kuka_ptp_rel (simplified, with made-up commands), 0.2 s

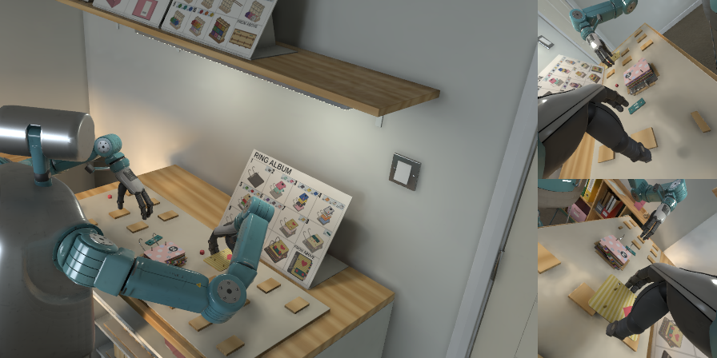R joints 72 39 -45 88 95 -89 -51, 531 -178 79, 0 1 -100, -3 100 1, 73, tips 15 2 124, 21 89 125, 4 90 125. L joints 59 52 -36 117 88 -81 -22, 458 189 92, 0 0 -100, -29 96 0, 88, tips 15 5 125, 22 -99 125, 4 -98 126. Torso joints 215. Base. Camera -363 -1175 1005, 65 62 -44, 71 -70 8

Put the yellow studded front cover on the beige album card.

R: PTP_REL {A1 -0.54, A2 -1.53, A3 -2.32, A4 7.74, A5 -2.39, A6 3.43, A7 8.49}
R: GRIP(58.4)
L: PTP_REL {A1 -0.08, A2 0.01, A3 -0.02, A4 0.01, A5 -0.04, A6 0.05, A7 -0.03}
